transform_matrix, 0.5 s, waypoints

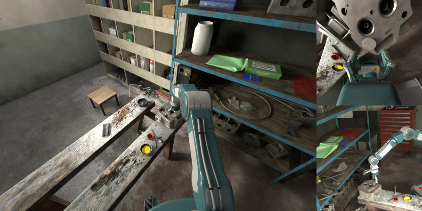R 665 -12 122, -1 0 -100, 0 -100 0, 56. Camera 24 149 836, 71 -5 -70, -7 -100 0
matrix: 1.000 0.000 -0.007 0.665 0.000 -1.000 -0.003 -0.012 -0.007 0.003 -1.000 0.122; gripper: 0.056

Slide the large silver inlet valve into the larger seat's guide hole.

matrix: 1.000 -0.001 -0.003 0.675 -0.001 -1.000 -0.003 -0.011 -0.003 0.003 -1.000 0.099
